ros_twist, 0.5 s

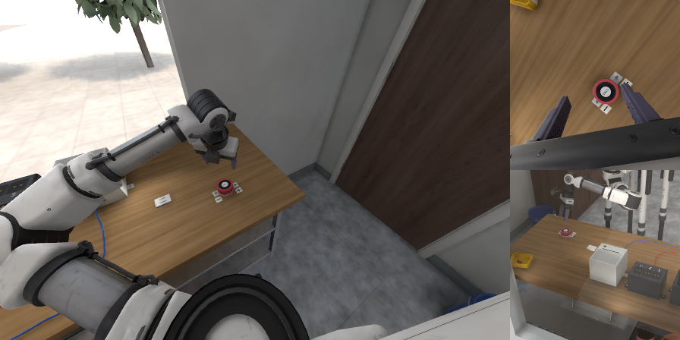R 671 -6 130, 35 -1 -94, -37 -92 -13, 75. Base. Camera 249 -19 496, 69 -17 -70, -23 -97 0

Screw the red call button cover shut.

twist: {linear: {x: 0.004, y: 0.000, z: 0.043}, angular: {x: -0.09, y: -0.29, z: 0.18}}
gripper: {position: 0.075}
cmd_vel: {linear: {x: 0.000, y: 0.000}, angular: {z: 0.000}}
